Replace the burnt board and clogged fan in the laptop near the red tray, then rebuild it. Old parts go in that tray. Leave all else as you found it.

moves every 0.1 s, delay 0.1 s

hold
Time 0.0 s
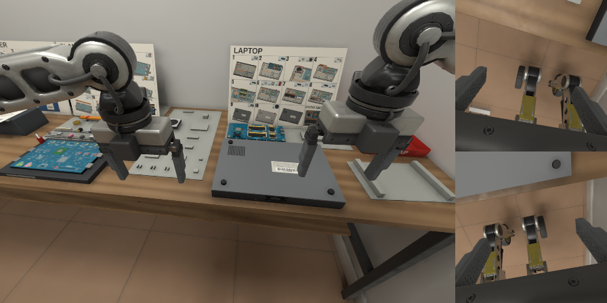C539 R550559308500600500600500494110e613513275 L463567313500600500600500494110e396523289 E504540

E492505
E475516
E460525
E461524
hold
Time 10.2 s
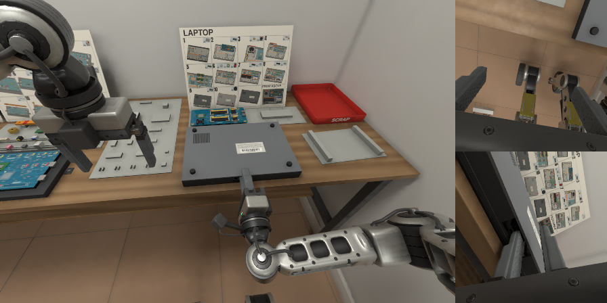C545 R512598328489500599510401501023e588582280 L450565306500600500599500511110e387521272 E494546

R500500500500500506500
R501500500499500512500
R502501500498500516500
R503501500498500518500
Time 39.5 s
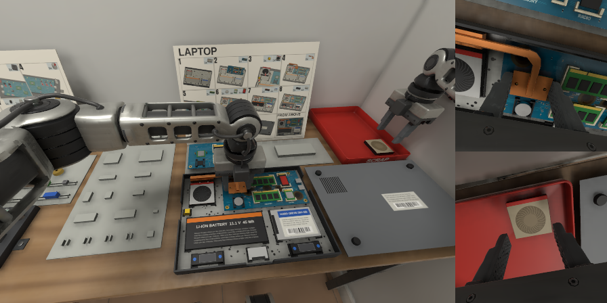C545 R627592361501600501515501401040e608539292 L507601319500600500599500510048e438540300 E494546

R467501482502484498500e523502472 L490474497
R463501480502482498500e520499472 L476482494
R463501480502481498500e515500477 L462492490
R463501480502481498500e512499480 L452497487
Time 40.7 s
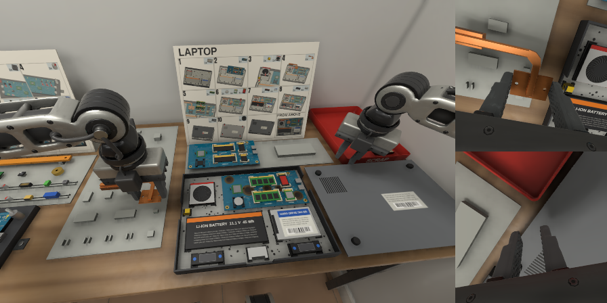C545 R581593336504599515583505444025e623539271 L455590304500600500599500510048e391532277 E494546

R463501481502481498500 L475499493
R463501481502481498500 L486499497500500501500
R463501481503481498500 L492500498
R463501481503481498500 L496500499
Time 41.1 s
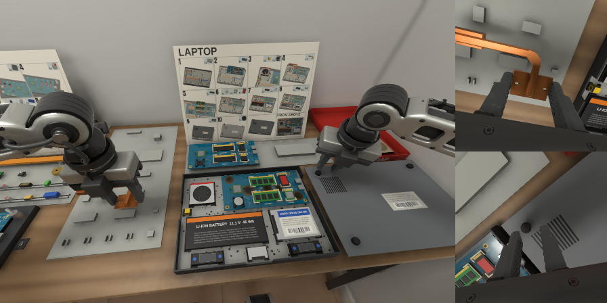C545 R565593328503598520595504469025e622541273 L445590302500600500599500511048e383532266 E494546

R463500480502482498500e490506515
R462500480502482498500e489507517
R464501482502482498500e486509518
R471506485502485499500
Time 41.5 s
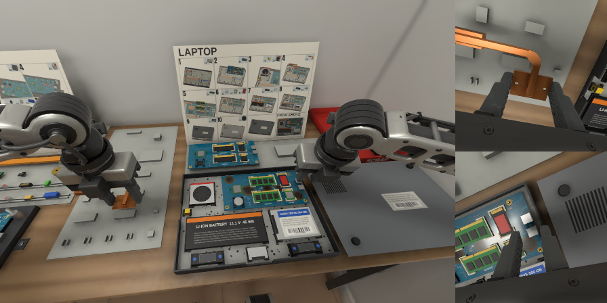C545 R549593319500597525600501497025e618545279 L444590301500600500599500511048e382532265 E494546

R479511489501489499500
R489512494 L500500500
R496510498500498500500
R500506500
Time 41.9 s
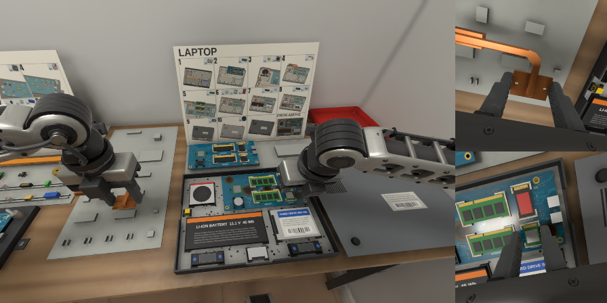C545 R542598315498597526599500510025e613549284 L444590301500600500599500511048e382532265 E494546

R500503500
hold
hold
hold
R500505500
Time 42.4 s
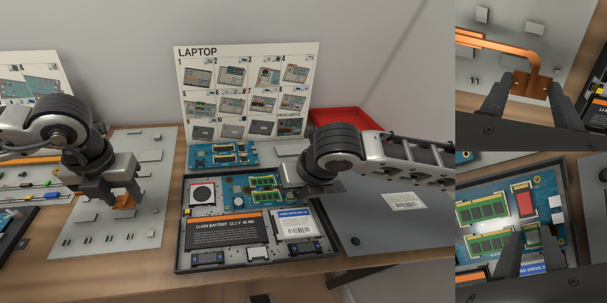C545 R541599315497597526599500511025e613550283 L444590301500600500599500511048e382532265 E494546

R500510500
R500510500
R500506500
hold
